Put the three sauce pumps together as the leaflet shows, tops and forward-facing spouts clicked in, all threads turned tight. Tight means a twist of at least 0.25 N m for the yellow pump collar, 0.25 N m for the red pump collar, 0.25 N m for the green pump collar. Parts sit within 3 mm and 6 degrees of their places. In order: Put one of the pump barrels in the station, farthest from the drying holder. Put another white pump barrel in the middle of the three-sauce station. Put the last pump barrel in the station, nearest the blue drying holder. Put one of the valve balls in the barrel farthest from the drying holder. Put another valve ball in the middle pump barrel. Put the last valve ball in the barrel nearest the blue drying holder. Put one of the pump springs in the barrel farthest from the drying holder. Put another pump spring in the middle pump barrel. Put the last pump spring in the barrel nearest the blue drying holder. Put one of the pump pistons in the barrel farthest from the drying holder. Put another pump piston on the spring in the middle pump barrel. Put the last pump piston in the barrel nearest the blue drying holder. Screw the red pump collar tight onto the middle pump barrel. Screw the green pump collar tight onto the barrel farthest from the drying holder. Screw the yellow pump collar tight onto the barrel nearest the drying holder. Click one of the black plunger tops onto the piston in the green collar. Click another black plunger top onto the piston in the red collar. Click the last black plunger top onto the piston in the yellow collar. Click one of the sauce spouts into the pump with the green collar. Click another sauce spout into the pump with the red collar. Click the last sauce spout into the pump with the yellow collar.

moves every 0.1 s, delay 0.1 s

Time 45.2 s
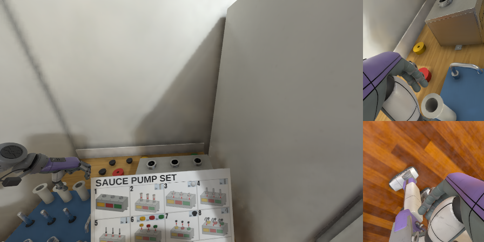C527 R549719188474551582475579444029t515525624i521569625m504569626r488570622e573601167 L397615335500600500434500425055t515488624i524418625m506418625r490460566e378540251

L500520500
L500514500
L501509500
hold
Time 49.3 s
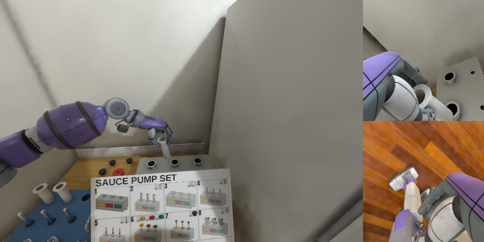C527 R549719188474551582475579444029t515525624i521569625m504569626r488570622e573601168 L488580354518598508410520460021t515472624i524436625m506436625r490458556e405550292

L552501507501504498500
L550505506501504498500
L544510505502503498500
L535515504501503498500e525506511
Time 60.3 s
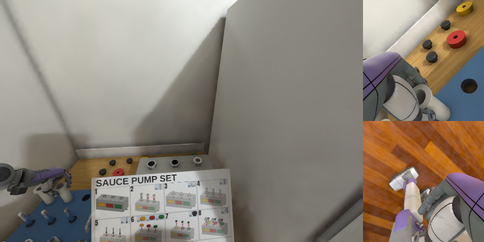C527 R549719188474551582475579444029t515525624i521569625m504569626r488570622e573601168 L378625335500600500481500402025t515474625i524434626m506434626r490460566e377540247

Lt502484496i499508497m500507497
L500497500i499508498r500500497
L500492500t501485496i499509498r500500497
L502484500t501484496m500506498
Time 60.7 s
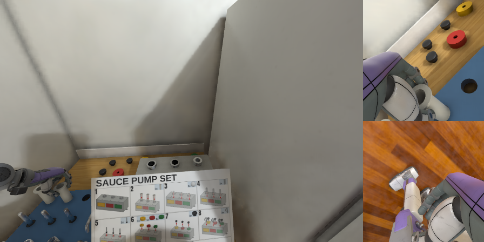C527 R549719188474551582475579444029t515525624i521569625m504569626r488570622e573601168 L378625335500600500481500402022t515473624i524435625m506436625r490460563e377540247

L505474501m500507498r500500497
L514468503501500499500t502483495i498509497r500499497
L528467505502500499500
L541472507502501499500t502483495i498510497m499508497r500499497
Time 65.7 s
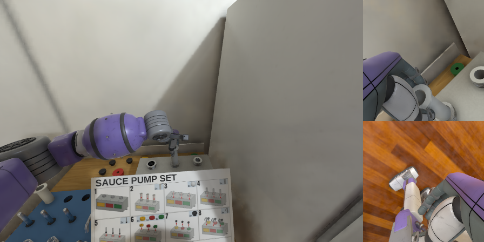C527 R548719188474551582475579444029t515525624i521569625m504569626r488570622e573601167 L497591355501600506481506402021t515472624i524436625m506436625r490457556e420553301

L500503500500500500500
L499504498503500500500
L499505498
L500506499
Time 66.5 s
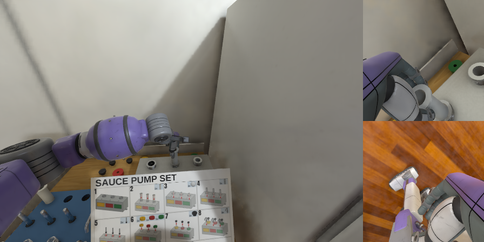C527 R549719188474551582475579444029t515525624i521569625m504569626r488570622e573601167 L497595355501600505481505402021t515472624i524436625m506436625r490457556e421555301

L501503504497500501500
L501501502498500500500
hold
hold
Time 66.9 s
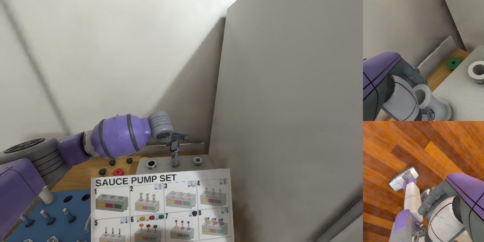C527 R549719188474551582475579444029t515525624i521569625m504569626r488570622e573601167 L497597357500600500481500402021t514472624i524436625m506436625r490457556e422555302

hold
L500503500
L500508500
L500515500
L500519500
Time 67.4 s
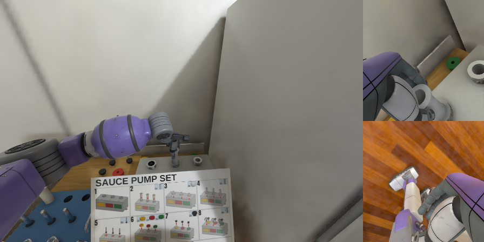C527 R549719188474551582475579444029t515525624i521569625m504569626r488570622e573601167 L497598357500600500481500402021t514472624i524436625m506436625r490457556e423555302

L500520500
L500516500
L500512500
L499508500
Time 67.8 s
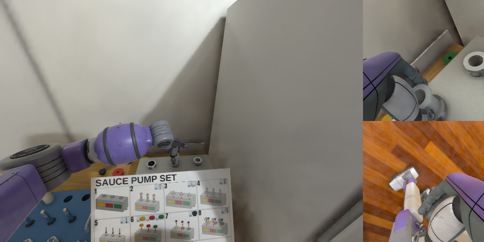C527 R549719188474551582475579444029t515525624i521569625m504569626r488570622e573601167 L497605357500600500480500402021t514472624i524436625m506436625r490457556e423559301

L500504500
hold
L500500500
hold
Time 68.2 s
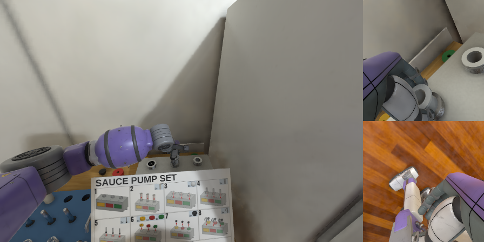C527 R549719188474551582475579444029t515525624i521569625m504569626r488570622e573601167 L497608357500600500481500402021t514472624i524436625m506436625r490457556e423560301

hold
Lt503479494m500509497
Lt501489497i499507498m500504498
L500499500t499500500i500501500m500501500
Lt500501500i500499500m500499500
L500498500t500501500i500498500m500498500
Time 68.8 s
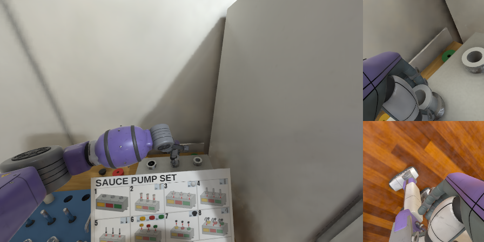C527 R549719188474551582475579444029t515525624i521569625m504569626r488570622e573601167 L497607357500600500481500402024t514474624i524435626m506436625r490457556e423560301

Lt500501500i500497500m500497500
L500498500t500502500i500497500m500497500
Lt501508500i500491500m500492500r500502504
L500498500t501512500i500487500m500487500r500501505e500495501
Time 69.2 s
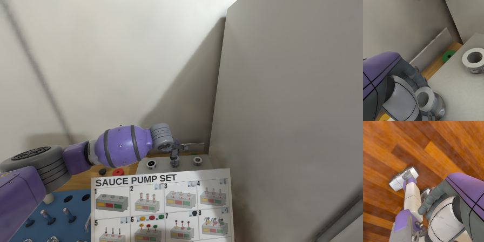C527 R549719188474551582475579444029t515525624i521569625m504569626r488570622e573601167 L497607357500600500481500402030t514476624i524431626m506432625r490457556e423560301

L500496500t501512500i500488500m500487500r500501505
L500491500t500507500r500501506
L494486499r500501505
L484480497500498500500r500501504
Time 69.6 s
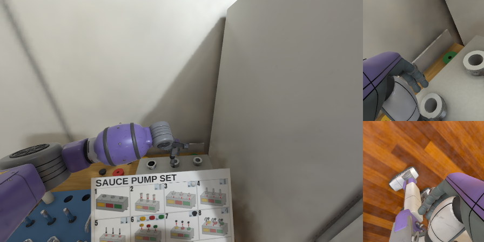C527 R549719188474551582475579444029t515525624i521569625m504569626r488570622e573601168 L497605357500600500480500402055t515489624i524418626m506418625r490459563e423558301

L470482494500496500500
L456489492500495500500
L448497490500495500500
L445501489499494500500e460492471
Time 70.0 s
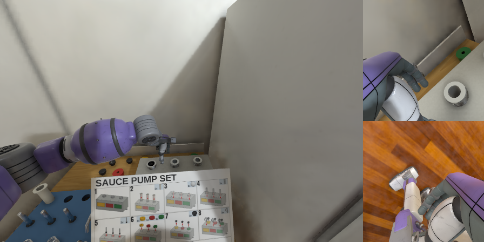C527 R549719188474550582475579444029t515525624i521569625m504569626r488570622e573601168 L483598355500600501486501401056t515489624i524418626m506418625r490460566e413555297

L446503489499494500500e464491470
L445504490500494501500e465491467
L445505489500494501500e468491465
L445504489500494500500
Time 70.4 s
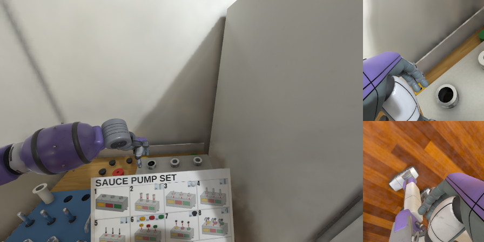C527 R548719188474551582475579444029t515525624i521569625m504569626r488570622e573600167 L460600350500600501494501400056t515489624i524418626m506418625r490460566e397552284

L445504489499494500500
L445504489499494500500
L445504489500494500500
L445504490500494500500
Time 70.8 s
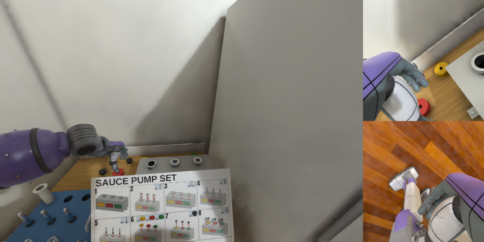C527 R549719188474551582475579444029t515525624i521569625m504569626r488570622e573601168 L437601346500600500503500400056t515489624i524418626m506418625r490460566e386547269

L445504490500494500500
L446504490500494500500
L445504489500494500500
L446504489500494500500
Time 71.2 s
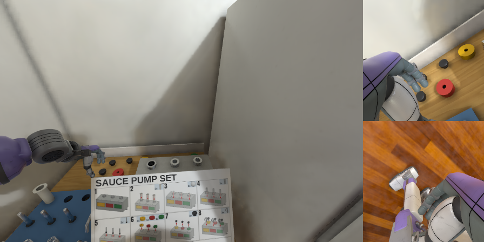C527 R549719188474550582475579444029t515525624i521569625m504569626r488570622e573601168 L414603343500600500512500401056t515489624i524418626m506418625r490460566e379541255

L445504489500494501500
L444504489500493501500e496493478
L444505489500493500500
L446505490500494500500
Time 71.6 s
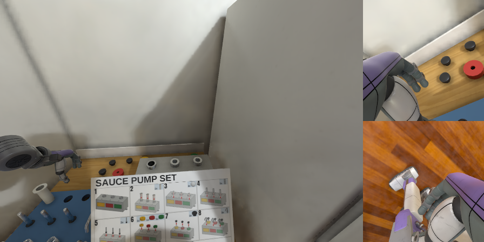C527 R548719188474551582475579444029t515525624i521569625m504569626r488570622e573601168 L391605338500600500521500402056t515489624i524418626m506418625r490460566e377537245

L447509490500494500500
L449514490500494500500
L454521491500495500500
L463527493500496501500
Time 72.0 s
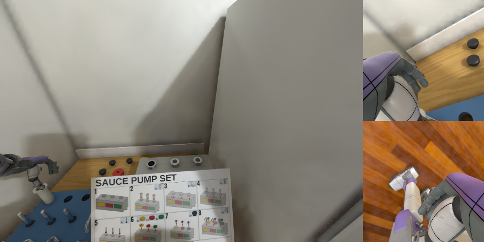C527 R549719188474551582475579444029t515525624i521569625m504569626r488570622e573601167 L369609335500600500529500404056t515489624i524418626m506418625r490460566e377535241

L474530495
L488528497
L496523499500499500500
L499515500
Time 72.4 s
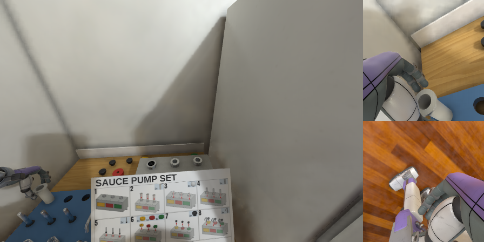C527 R549719188474551582475579444029t515525624i521569625m504569626r488570622e573601167 L360621333500600500531500405056t515489624i524418626m506418625r490460566e377537244

L500509500
hold
hold
hold
